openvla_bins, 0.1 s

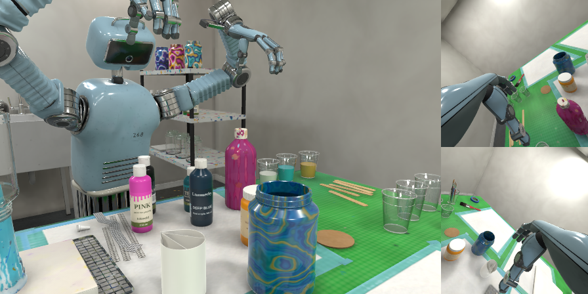R -134 -212 629, 0 98 19, 71 14 -69, 108, tips 16 23 126, 25 155 127, 7 155 127, -11 156 122, -28 156 103. L 105 -231 1001, 0 98 19, -71 -14 69, 108, tips 16 -23 126, 25 -155 127, 6 -155 127, -11 -156 122, -28 -156 103. Camera 354, 0 -98 -19

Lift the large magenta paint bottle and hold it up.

128 128 128 128 128 128 255 128 129 128 128 127 128 128 127 128 128 127 128 128 127 129 128 128 128 128 128 128 255 128 128 128 128 128 128 128 128 128 128 128 128 128 128 128
